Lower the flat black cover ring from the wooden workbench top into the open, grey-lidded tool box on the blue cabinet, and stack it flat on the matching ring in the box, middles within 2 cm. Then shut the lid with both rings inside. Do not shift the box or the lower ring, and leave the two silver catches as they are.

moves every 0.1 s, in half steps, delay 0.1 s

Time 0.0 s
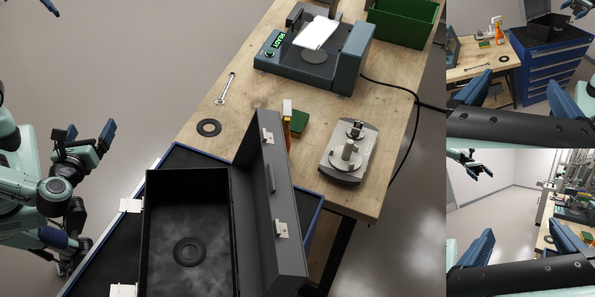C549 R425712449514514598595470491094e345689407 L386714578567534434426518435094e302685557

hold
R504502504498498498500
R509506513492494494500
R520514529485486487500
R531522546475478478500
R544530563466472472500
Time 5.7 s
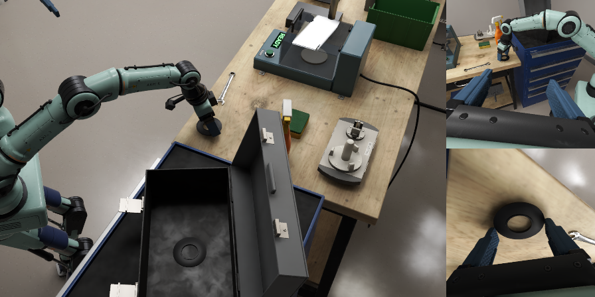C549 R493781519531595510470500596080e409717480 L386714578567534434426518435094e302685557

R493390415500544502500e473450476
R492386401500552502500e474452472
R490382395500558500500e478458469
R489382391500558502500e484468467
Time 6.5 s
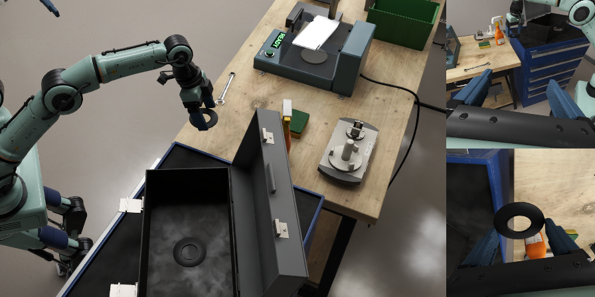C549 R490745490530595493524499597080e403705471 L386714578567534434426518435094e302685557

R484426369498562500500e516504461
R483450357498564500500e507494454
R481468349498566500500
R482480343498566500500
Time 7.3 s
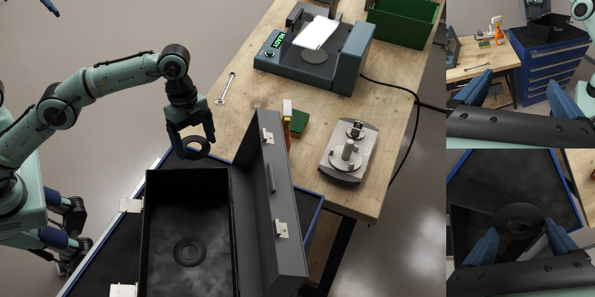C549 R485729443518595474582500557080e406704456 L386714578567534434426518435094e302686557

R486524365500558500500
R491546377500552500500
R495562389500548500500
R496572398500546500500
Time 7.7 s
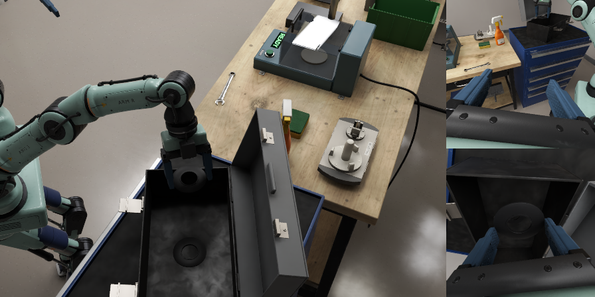C549 R482732420509595469597500526080e409707447 L386714578567534434426518435094e302686557

R498574404500542500500
R497574410500540500500
R499562424500534500500
R499548444500526500500
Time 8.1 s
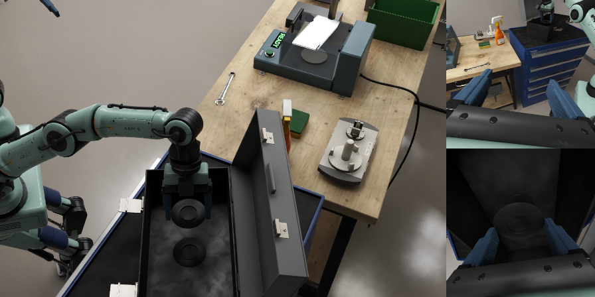C549 R481744404500595468600500501080e412711441 L386714578567534434426518435094e302686557

R500528464500516500500
hold
hold
hold
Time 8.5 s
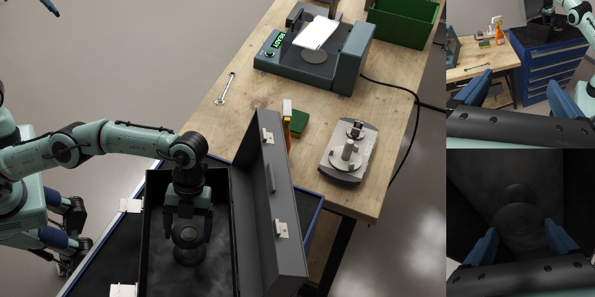C549 R481750396496595468599500489080e415716437 L386714578567534434426518435094e302686557

hold
R500510500
R500524500
R500546498
R500564498
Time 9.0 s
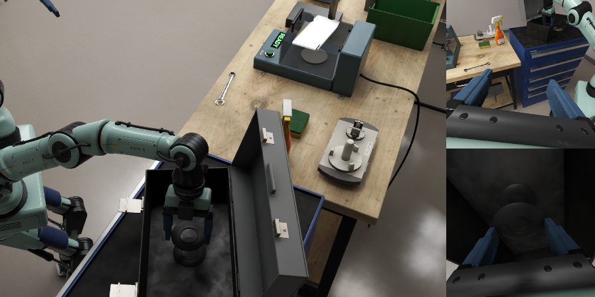C549 R481751396496595468599500489080e415715437 L386714578567534434426518435094e302686557

R498574496
R498572498
R500556498
R500540498
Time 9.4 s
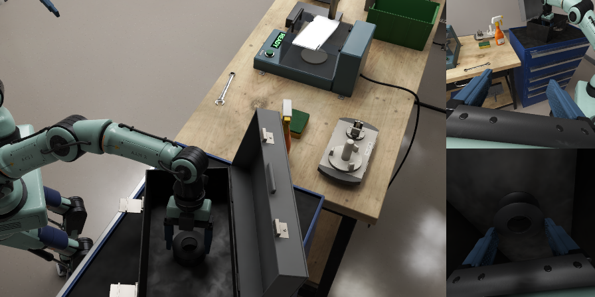C549 R481762396496595468599500489080e413713440 L386714578567534434426518435094e302686557

R500524500
R500514500
hold
hold
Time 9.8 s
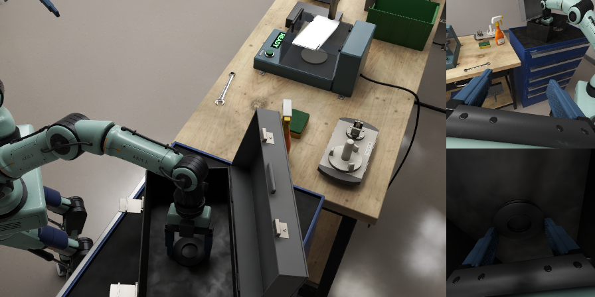C549 R481768395496595468599500489080e413712441 L386714578567534434426518435094e302686557

hold
R500500500500500500510
R500500500500500500507
R500498500
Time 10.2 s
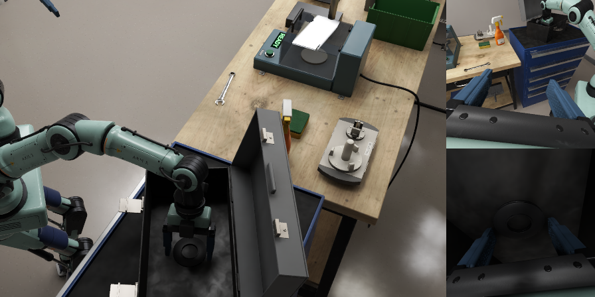C549 R481768395496595468599500489090e413713441 L386714578567534434426518435094e302686557

R500490502502502498500
R502478504504502496500
R501454510511508489500
R505434516519514481500
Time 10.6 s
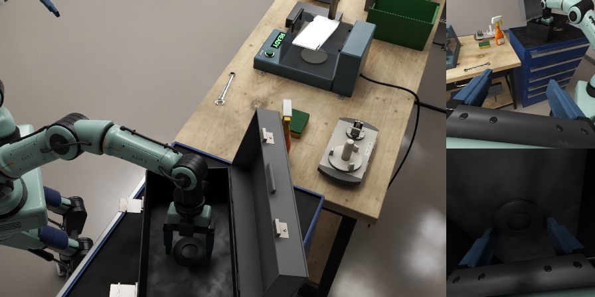C549 R481766396497595469599499488087e413712441 L386714578567534434426518435094e302686557

R507412522528522470500
R508402529534526464500
R508396531539528458500
R510394533541530456500
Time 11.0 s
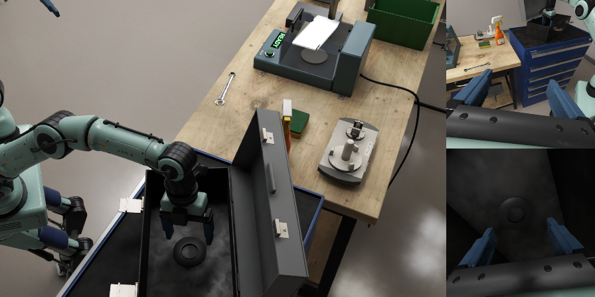C549 R482752399510598484596486475087e409707437 L386714578567534434426518435094e302686557

R510398529543532457500
R509404523543532457500
R507414510541534458500
R504422502541534458500
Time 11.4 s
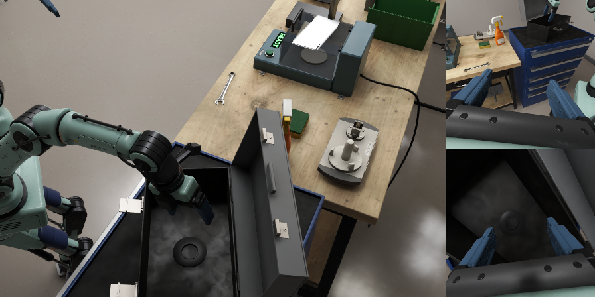C549 R484736404533594502584471454087e399699433 L386714578567534434426518435094e302686557

R502426496541536458500
R500430492541536456500
R503430490541536456500
R505430488541536456500
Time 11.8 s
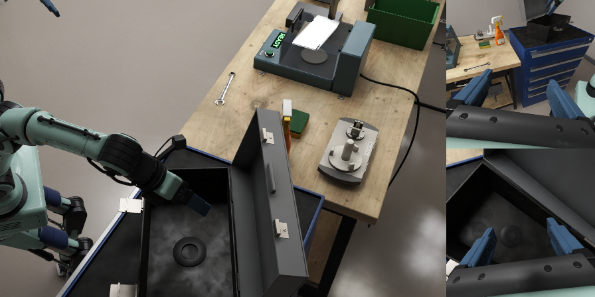C549 R484724403556582513565466432087e387692428 L386714578567534434426518435094e302686557

R517428485541534456500
R533426482541534456500
R555424477541532454500
R574422474539530452500
